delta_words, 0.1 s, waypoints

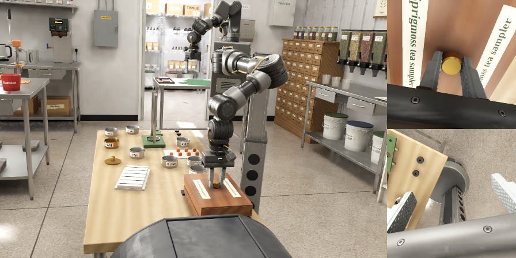R 7 242 2309, 0 100 0, 62 0 78, 110. L 113 528 1191, 0 100 0, -98 0 -22, 27. Base. Camera 625, 2 26 96, 100 -6 0

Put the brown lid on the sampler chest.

R right 0 tipaway 0 L down 2 away 1 tipaway 0 close 10 B500500501
